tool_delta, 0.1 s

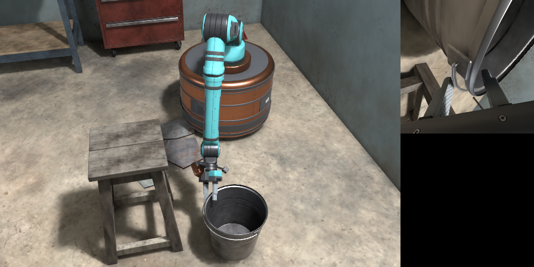R 24 1291 1074, -1 62 -79, 68 -57 -46, 45. Camera 1531, -1 64 76, 100 2 0

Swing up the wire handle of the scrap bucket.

R494506497499500498500
